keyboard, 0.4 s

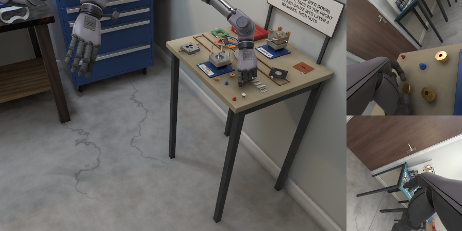R -254 536 826, -43 87 -24, 33 -10 -94, 96, tips 15 -12 123, 26 105 124, 5 106 125, -16 106 122, -40 102 103. L 310 793 1105, 17 98 -9, 16 6 99, 17, tips 15 -24 108, 23 -69 110, 5 -43 74, -11 -40 66, -27 -37 60. Base. Camera 797, 2 66 75, 100 -3 0

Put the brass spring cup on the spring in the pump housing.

L> d1 x9 thumb 0 -4 0 index -1 8 0
